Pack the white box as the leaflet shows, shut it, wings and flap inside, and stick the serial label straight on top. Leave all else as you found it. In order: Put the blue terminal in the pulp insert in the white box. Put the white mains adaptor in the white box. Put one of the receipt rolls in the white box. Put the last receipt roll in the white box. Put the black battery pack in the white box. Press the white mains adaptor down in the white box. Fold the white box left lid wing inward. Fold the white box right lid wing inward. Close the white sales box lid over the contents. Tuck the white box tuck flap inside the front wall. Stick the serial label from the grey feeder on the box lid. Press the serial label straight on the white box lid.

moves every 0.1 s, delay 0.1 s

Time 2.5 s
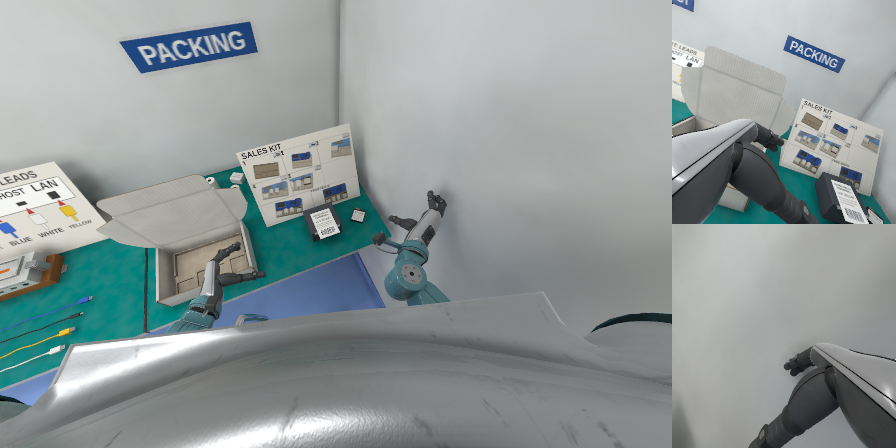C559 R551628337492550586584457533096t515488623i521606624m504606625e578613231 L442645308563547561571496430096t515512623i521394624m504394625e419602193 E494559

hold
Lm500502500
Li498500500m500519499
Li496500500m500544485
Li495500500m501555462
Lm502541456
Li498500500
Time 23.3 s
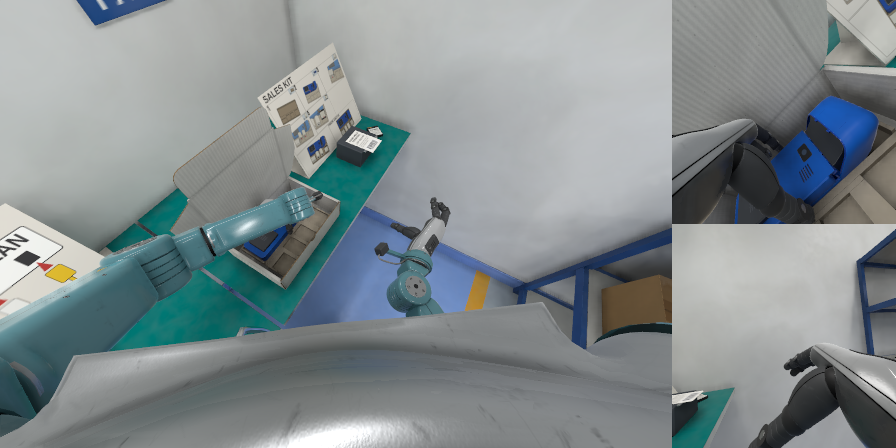C559 R551628331492550586584457533096t515488623i521606624m504606625e566611217 L454657343493600499584505447056t515501624i515406625m506456563e425593284 E494559

Lt500508500i500493500m500501504
Lt500510499i501489498m500501507
Li501490498m500501508
Lt501504499i501496499m500500506
Li501496499m500499504
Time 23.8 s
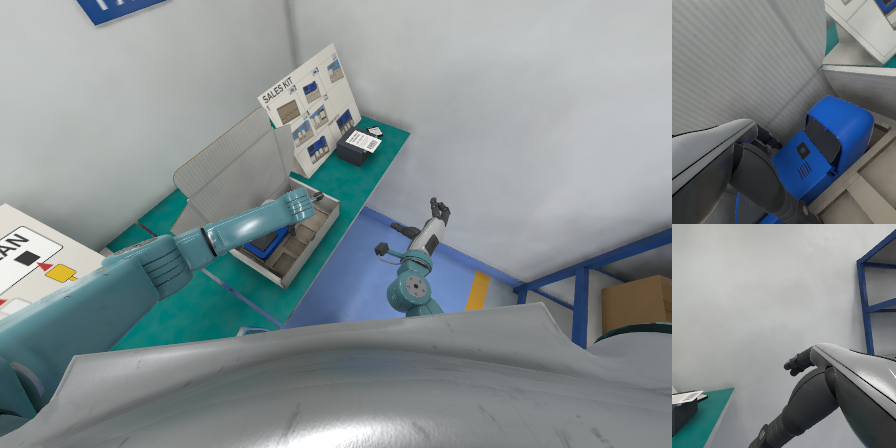C559 R551628331492550586584457533096t515488623i521606624m504606625e565611217 L455657342493600499584505447069t515510623i515397625m506457570e425593284 E494559

hold
Li501495498m500500502
Lm500500501
Li501494498
Li501493497
Li501492497
hold
Li500492497
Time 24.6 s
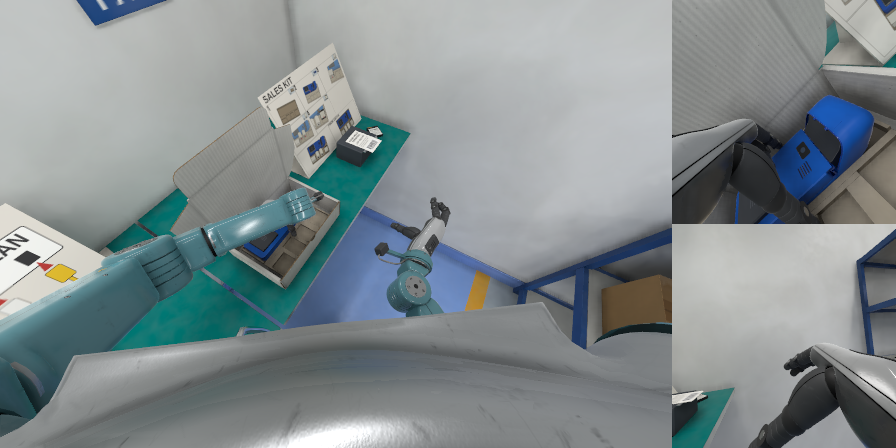C559 R551628331492550586584457533096t515488623i521606624m504606625e565611217 L455657342493600499584505447071t515512623i516397625m506456574e425593284 E494559

Li500491497
hold
Li500492497
hold
E511498
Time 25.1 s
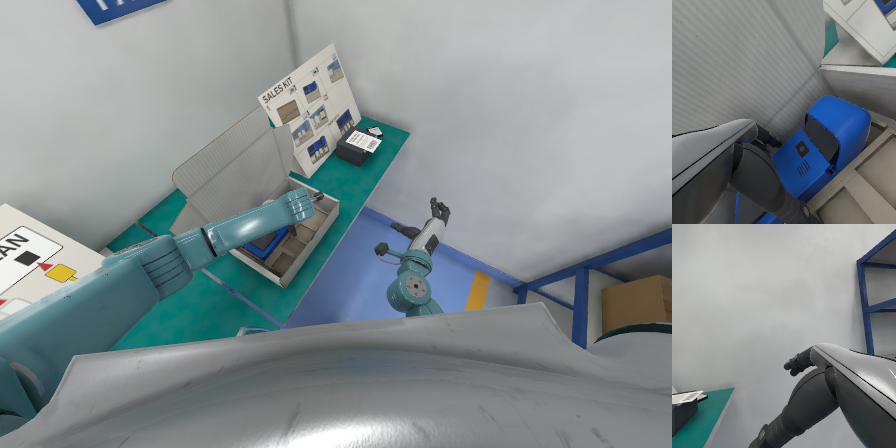C559 R551628331492550586584457533096t515488623i521606624m504606625e565611217 L455657343494600499584505447072t515512623i516394624m506456574e425593284 E494559

E536493
Li500495498 E566487
E586483
E587483
E565487
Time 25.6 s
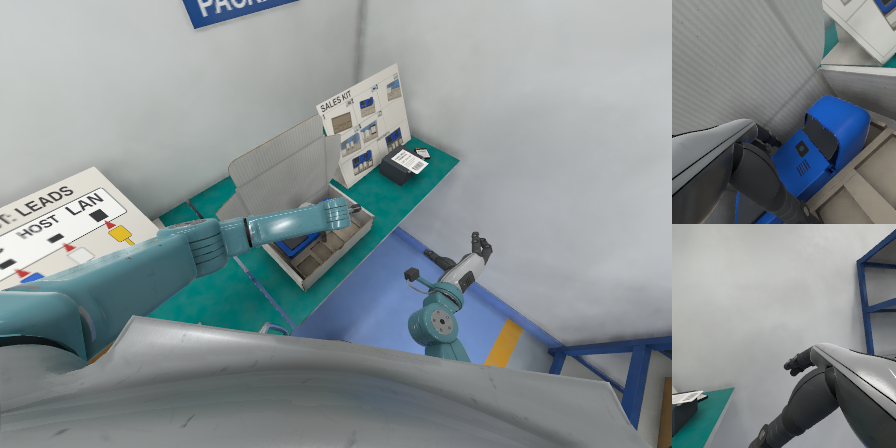C556 R576628313516550585590457508096t515488623i521606624m504606625e558612199 L486658350493600501566505425073t515512623i516393623m506456574e441594302 E510556

Li500496498
hold
hold
Li499496498
Li499497499
hold
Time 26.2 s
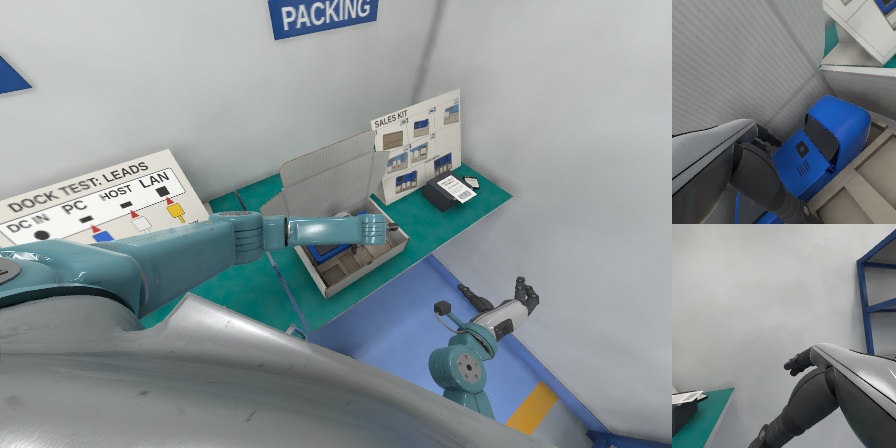C554 R588629298531550581590457493096t515488623i521606624m504606625e550613189 L506658350494600502552505415073t515512623i515393623m506456574e453594311 E520554

Li500498499
Li500500499
Li500501500
L500498500t499497501i499511503
L500487499500501500500t500492501i500514503
L502476498500504501500t500489501i500511502
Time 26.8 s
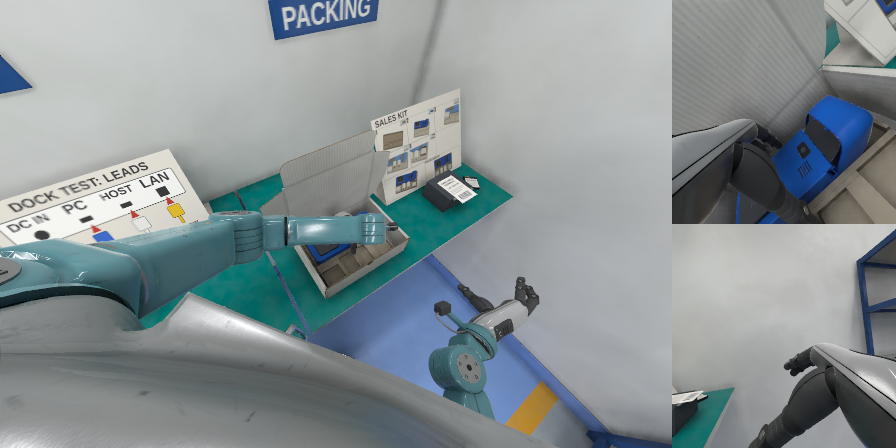C554 R588629298531550581590457493096t515488623i521606624m504606625e550613189 L506657350493600502552505415068t515511623i515400625m506456574e453594311 E520554

L505473496499510502500t500488500i500501500
L507475494499515502500t500495501i500505500e491489511
L507475493499517502500t500484501i501519500m500500497e490487512
L505474493498517503500t500496500i500502500m499500500
L504473493498517502500t500484499i500510500m500500499
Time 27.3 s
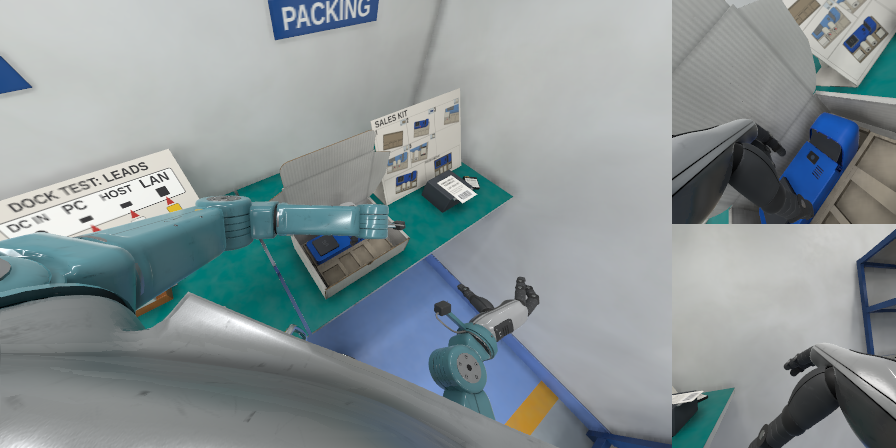C554 R588629298531550581590457493096t515488623i521606624m504606625e550613189 L509643348491600503531506405041t515493625i516418626m506456573e449589316 E520554

L503473493498518502500t500506499i500491499m500500502
L502472494497518502500i500494499
L501471494497517501500
L499470494497517501500
L497469495496517501500e484481511
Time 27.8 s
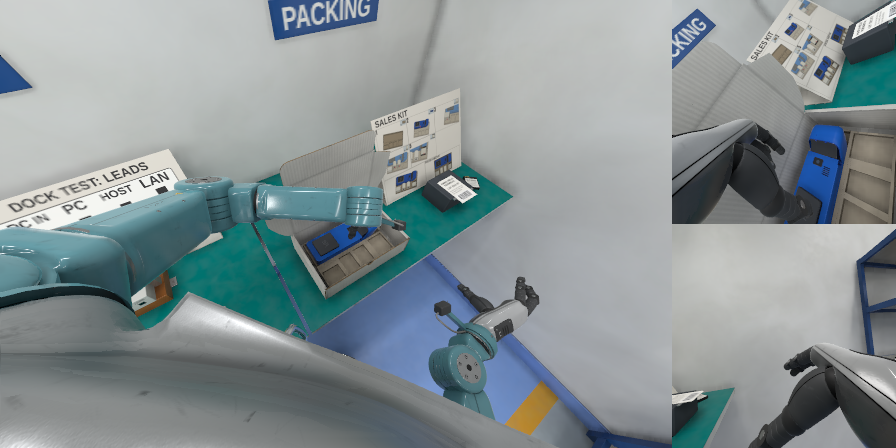C554 R588629298531550581590457493096t515488623i521606624m504606625e550613189 L510626344489599502495502400049t515497624i515409625m506456574e441581322 E520554

L495467495495517500500e482479510
L493466495495517500500e481479508
L491465495495516500500
L489465495495516500500
L486465497495517500500
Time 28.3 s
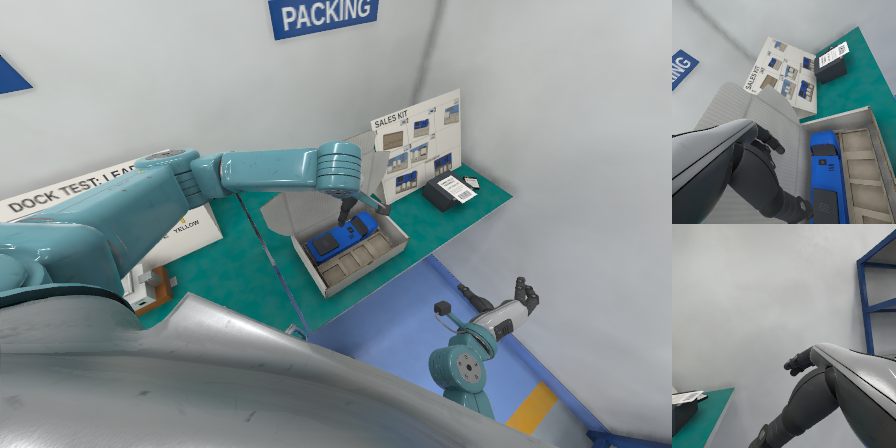C554 R588629298531550581590457493096t515488623i521606624m504606625e550613189 L506609341488599498467494406050t516497624i515409625m506456574e432572325 E520554

L484469498495515500500
L490482498497509500500
L497494499
hold
hold
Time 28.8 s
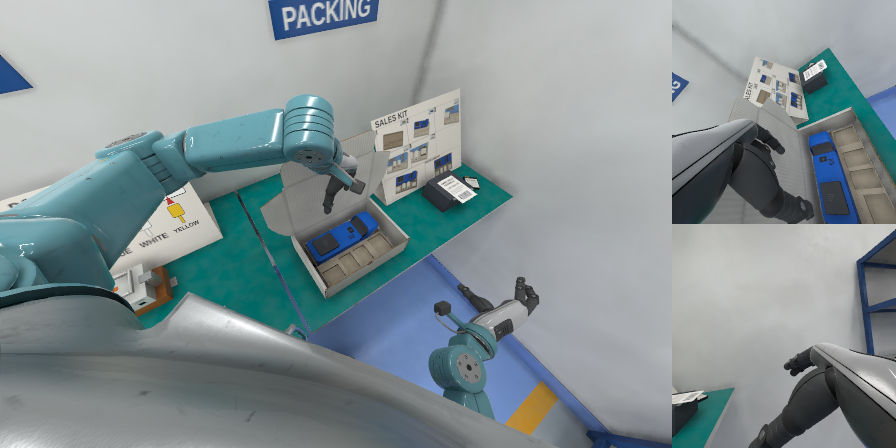C554 R588629298531550581590457493096t515488623i521606624m504606625e550613189 L501599340488599495451490413050t515497624i515409625m506456574e424565326 E520554

B501500500
B506497499
B515493497
B526489494
B536485492
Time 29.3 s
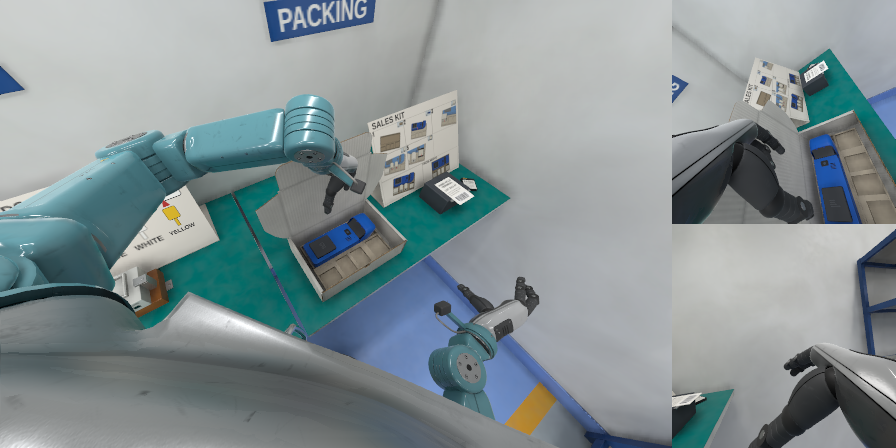C554 R588629298531550581590457493096t515488623i521606624m504606625e550613188 L501599340488599495451490413050t515497624i515409625m506456574e423565326 E520554

B544481491
B550478490
B555475489
B558474488
B559474488
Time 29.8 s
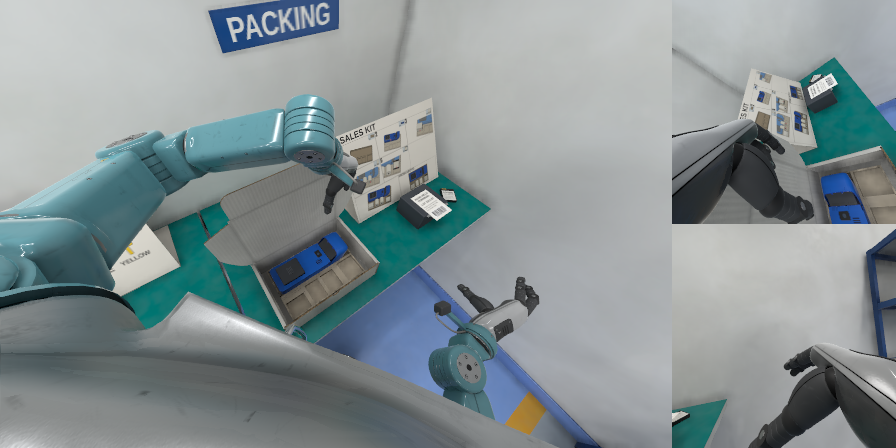C554 R588629298531550581590457493096t515488623i521606624m504606625e548613187 L501599340488599495451490413050t515497624i515409625m506456574e421565323 E520554

B558474488
B556475489
B552477489
B546480490
B538483492
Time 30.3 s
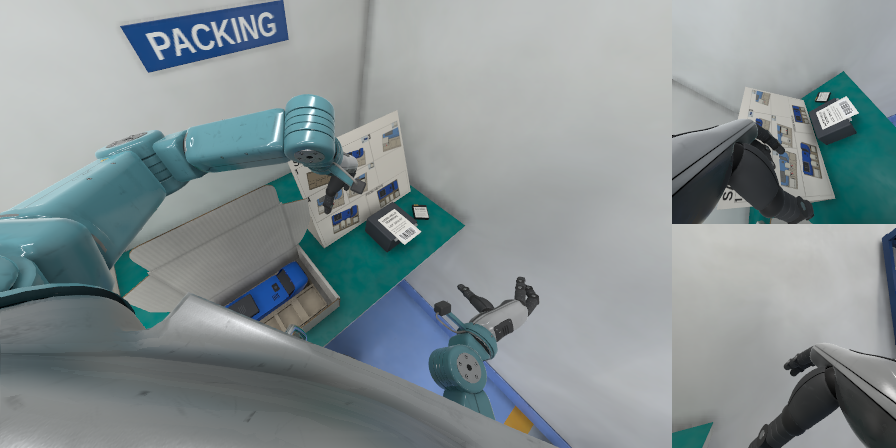C554 R588629298531551581590457493096t515488623i521606624m504606625e548613187 L501599340488599495451489413050t515497624i515409625m506456574e421565323 E520554

B529487494
B520491496
B510496498
hold
hold
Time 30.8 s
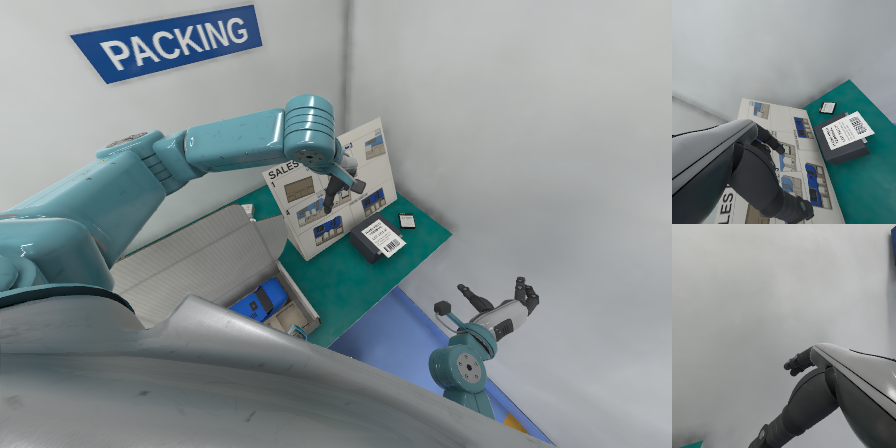C554 R588629298531551581590457493096t515488623i521606624m504606625e550613188 L501599340487599495451489413050t515497624i515409625m506456574e423565326 E520554

hold
hold
hold
hold
L497498499500501500500
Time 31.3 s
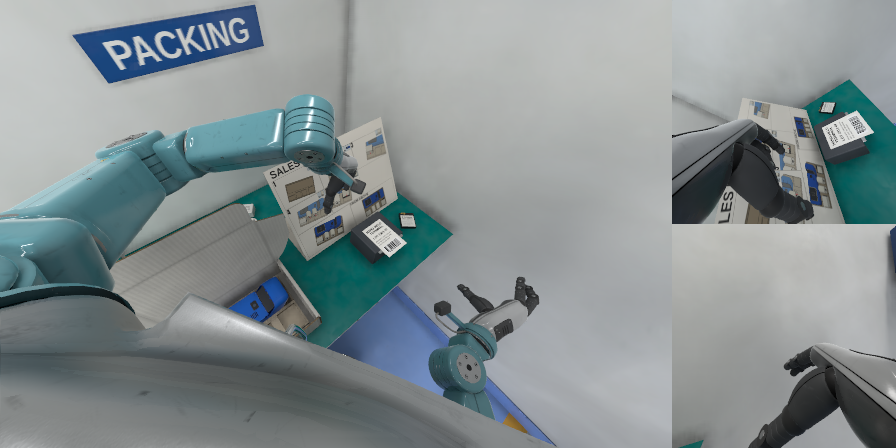C554 R588629298531550581590457493096t515488623i521606624m504606625e550613189 L501599340488599495451490413050t515497624i515409625m506456574e424565326 E520554

L486489499499508500500
L473479499498515501500
L461478500498519501500
L454483501500519501500
L448491503501518502500
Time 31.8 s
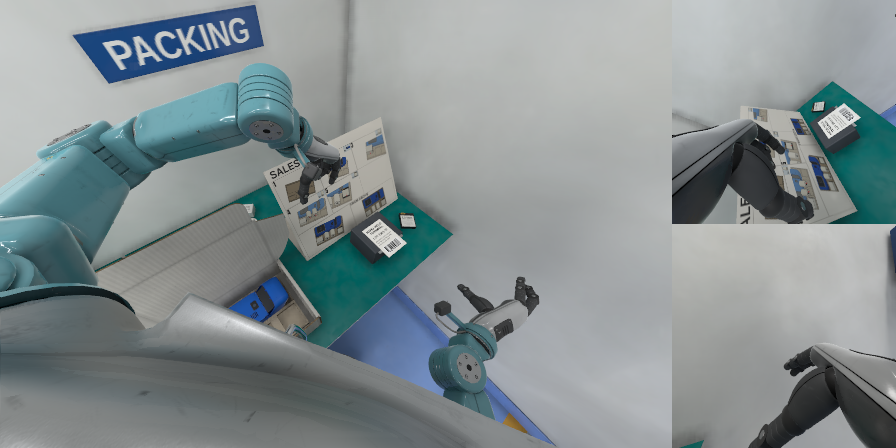C554 R588629298531550581590457493096t515488623i521606624m504606625e550613189 L488591340486599496433488426050t515497624i515409625m506456574e411560323 E520554

L445498504502517502500
L445504505503515502500
L445508505504513502500
L446512507504512502500
L448516509504512501500
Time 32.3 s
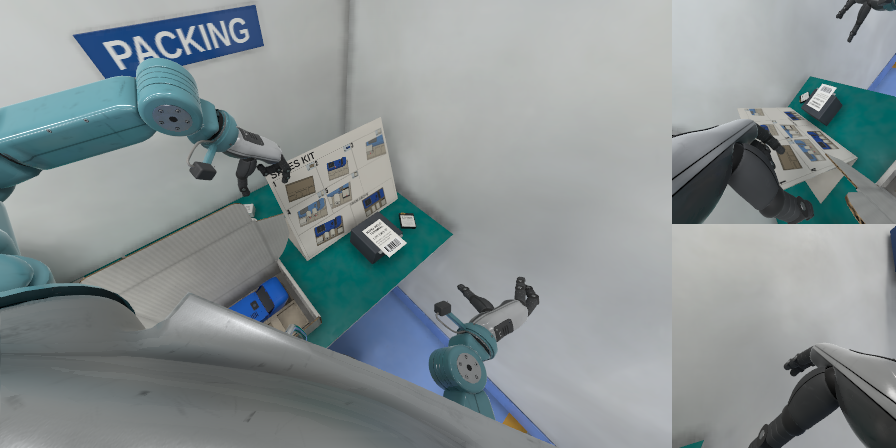C554 R588629298531550581590457493096t515488623i521606624m504606625e550613189 L459592343483598507416489447050t515497624i515409625m506456574e383549302 E520554

L451522512504512501500
L454527516504511502500
L459533520504511502500
L464537522503510502500
L469540524502510502500
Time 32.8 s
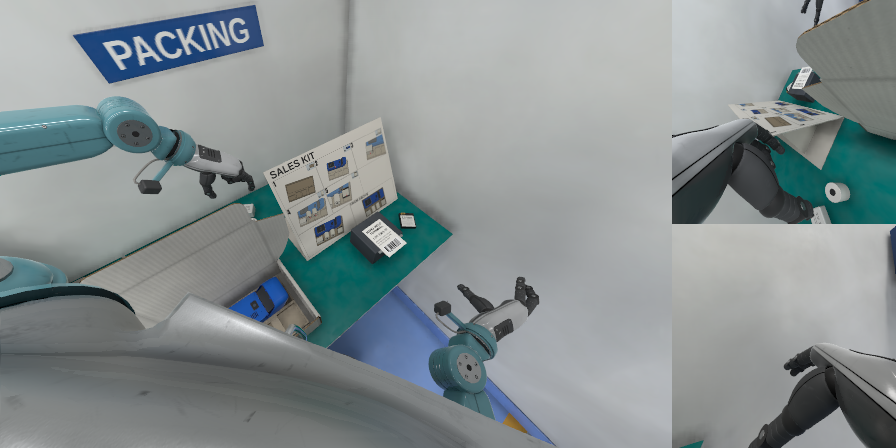C554 R588629298531550581590457493096t515488623i521606624m504606625e550613189 L433608353483597518406490467050t515497624i515409625m506456574e373540286 E520554

L475543526502509501500
L481545527502508501500
L485545528502508502500
L489546529501507502500
L493547529501506501500e523533526
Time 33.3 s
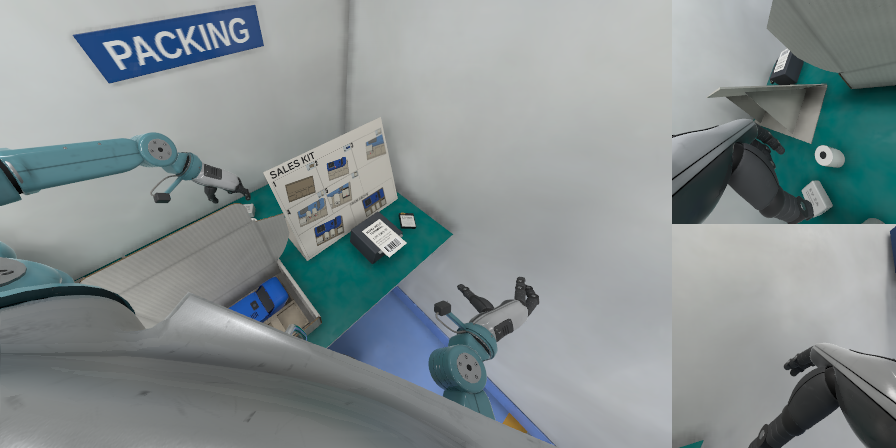C554 R588629298531550581590457493096t515488623i521606624m504606625e550613189 L423630366484596522403489480050t515497624i515409625m506456574e378550294 E520554

L496547529501506501500
L498542528501505502500
L500527517
L501509506501501501500
hold
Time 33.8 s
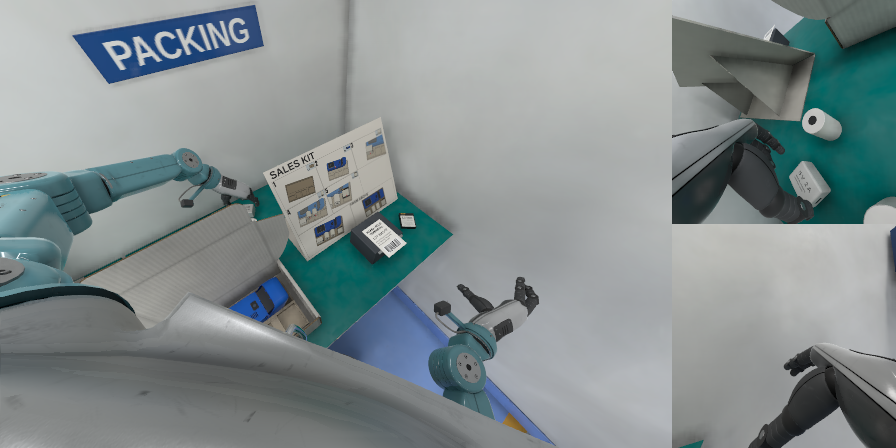C554 R588629298531551581590457493096t515488623i521606624m504606625e550613189 L422650379485596524402488487050t515497624i515409625m506456574e391567306 E520554

hold
hold
L499507503t500497500i500503500
L498514504t500494501i500508501m500500499
L498518505t500498500i500503500m500500499
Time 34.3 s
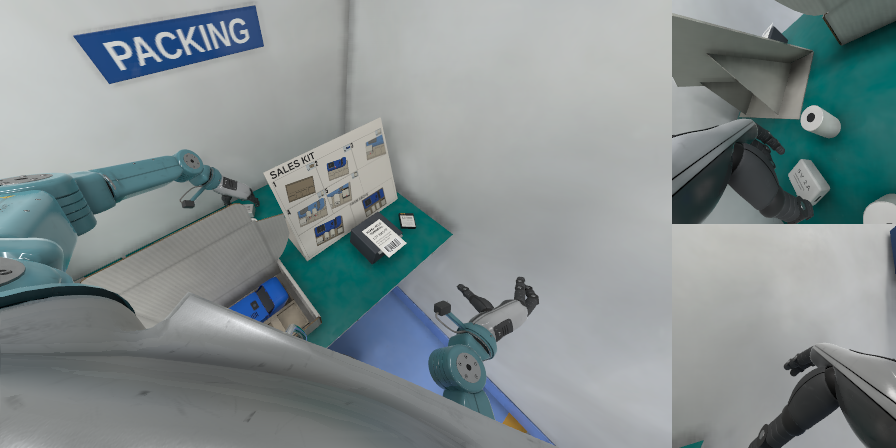C554 R588629298531550581590457493096t515488623i521606624m504606625e550613189 L421653380485596524402487488046t515495625i515412625m506456574e394570307 E520554

L497518505t500499500m501500500
L497518505m500500501
L497516505
L499510503
hold
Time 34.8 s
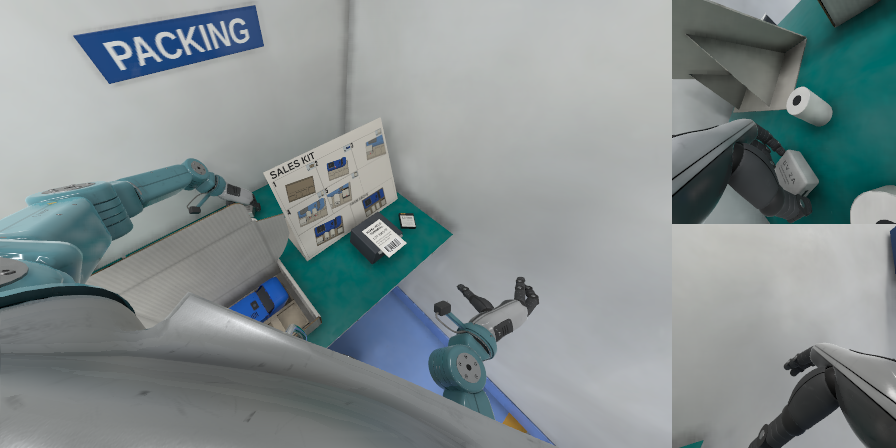C554 R588629298531550581590457493096t515488623i521606624m504606625e550613189 L420661382485596524402488487045t515494625i515413625m506456575e400575309 E520554

hold
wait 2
Lt500498500i500504500
Lt500496500i500506500
Li500506500
Lt500496500i500506500
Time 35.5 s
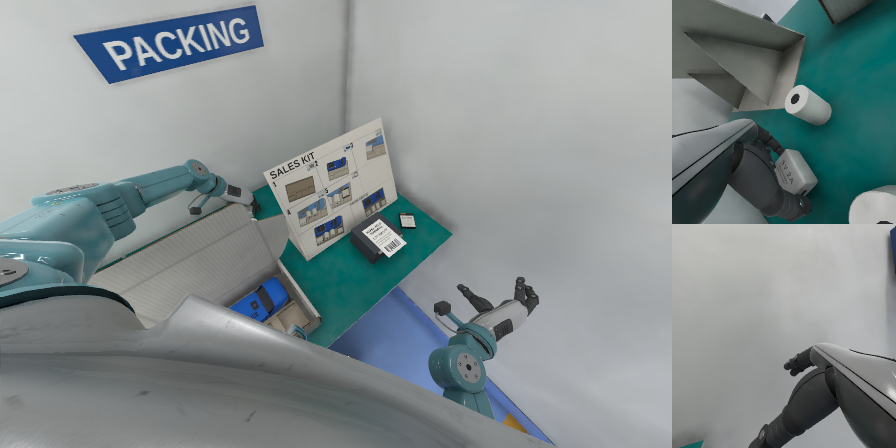C554 R588629298531550581590457493096t515488623i521606624m504606625e550613189 L420661382485596524402487487041t515492625i515416625m506456575e401576310 E520554

Lt500497500i500505500
Lt500497500i500505500
Lt500497500i500505500
Lt500499500i500502500m500500499
Lt500494500i500506500m500500498
Lt500489499i501511499m500500497
Lt500487498i501512498m500500497
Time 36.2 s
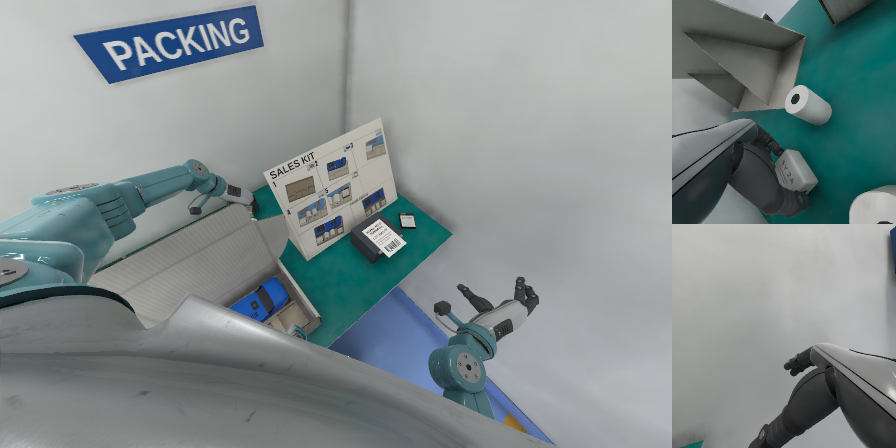C554 R588629298531550581590457493096t515488623i521606624m504606625e550613189 L420661382485596524402487487034t515488625i515423625m506456573e401576310 E520554

Lt500485498i501514497m500500497
Lm500500497
Lt501486499m500500497
L500500500i502514498m500500497
L500498500
L500487498m500500497
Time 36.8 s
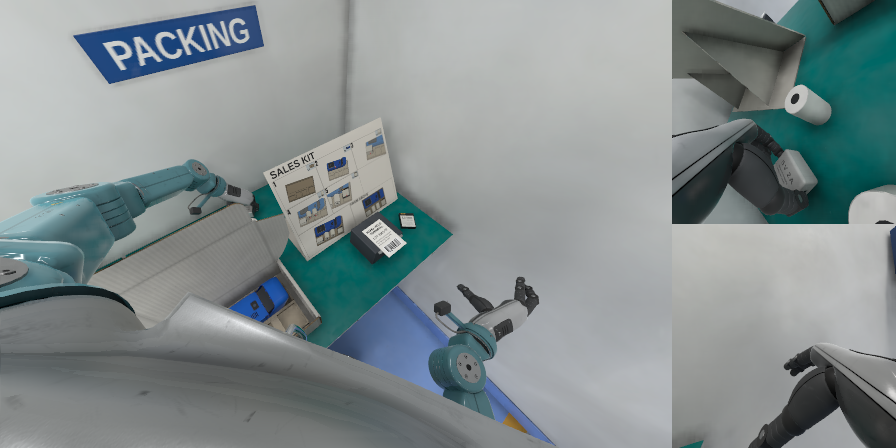C554 R588629298531550581590457493096t515488623i521606624m504606625e550613189 L420661382485596524402487487032t515487624i515424625m506456568e401576310 E520554

L501474495500501500500
L506463488500502499500m500500497
L511459479500503499500e468467484
L517463471501505499500e470467482
L521471468501505498500t501486498m500499498
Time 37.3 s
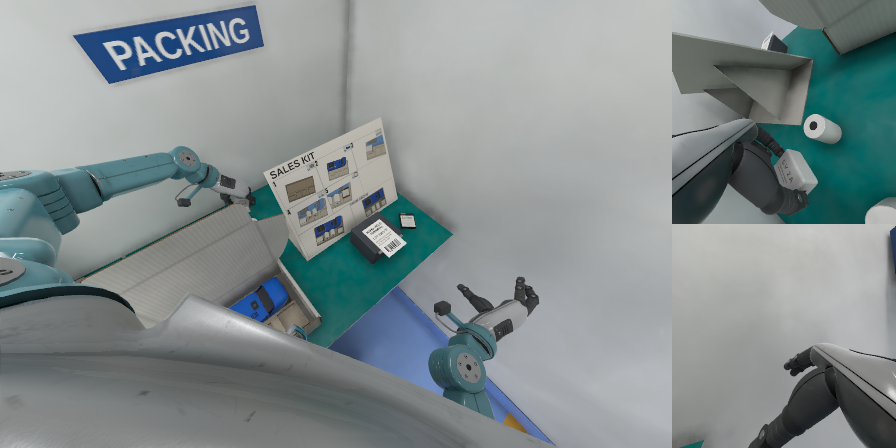C554 R588629298531550581590457493096t515488623i521606624m504606625e550613189 L424643374486596526401488492032t515487625i516424625m506456564e386562302 E520554

L515483479500504498500
L506494492
hold
hold
hold
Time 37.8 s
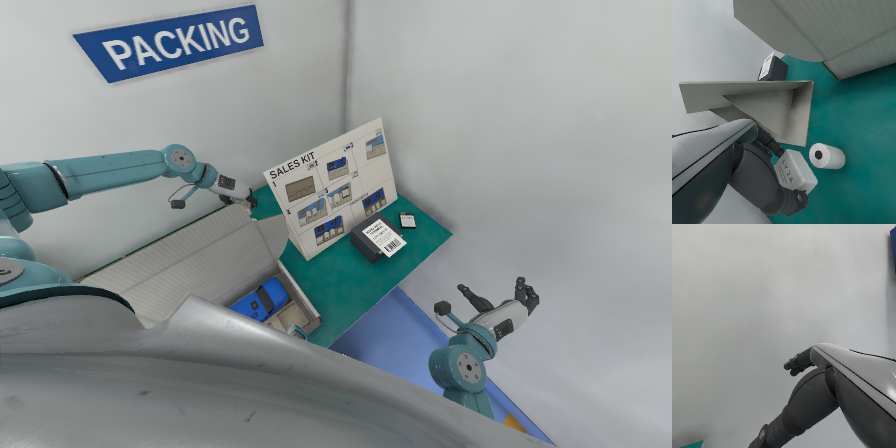C554 R588629298531550581590457493096t515488623i521606624m504606625e550613189 L428638368489596527401490495032t515487624i516424625m506455562e383558299 E520554

B498499506
B496497516
B495496527
B493494538
B491492548
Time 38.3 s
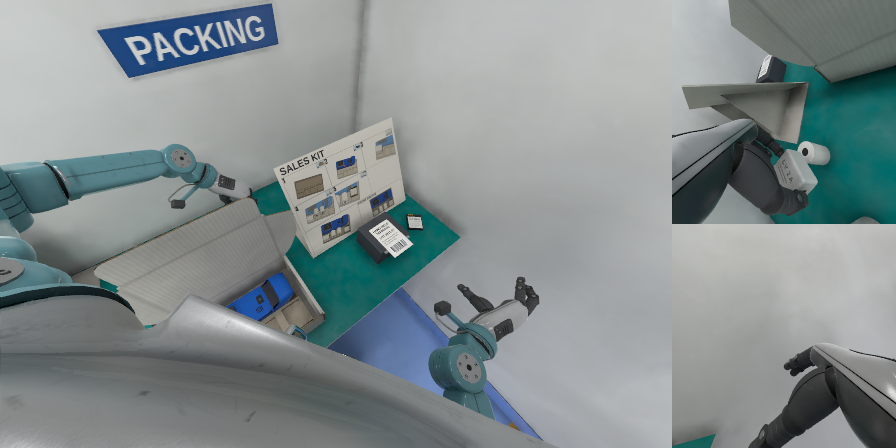C554 R588629298531550581590457493096t515488623i521606624m504606625e550613188 L428638368489596527401490495032t515487624i516424625m506455562e384558302 E520554

B489490556
B488489563
B487488569
B486487573
B486486575
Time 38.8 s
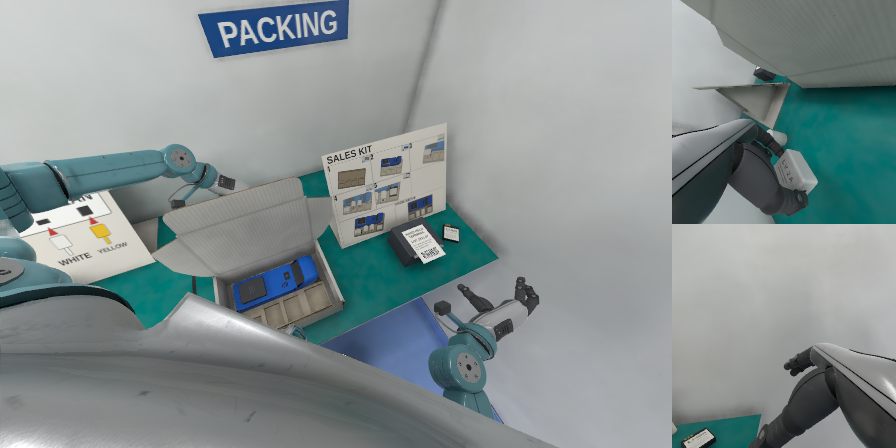C554 R588629298531550581590457493096t515488623i521606624m504606625e549613188 L428639368489596527401490495032t515487624i516424625m506455562e385558304 E520554

B486486576
B486486576
B486487573
B487488569
B488489563
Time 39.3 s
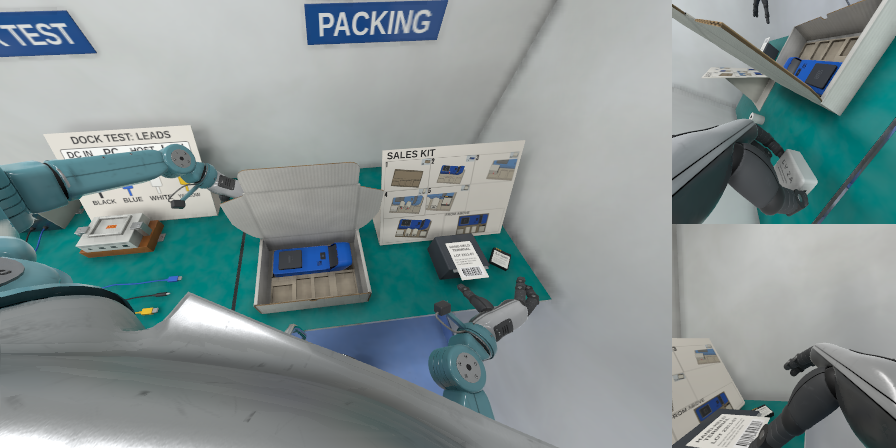C554 R588629298531550581590457493096t515488623i521606624m504606625e549613188 L428638368489596527401490495032t515487624i516424625m506455562e385558304 E520554

B489490556
B491492548
B493494538
B495496528
B497497517
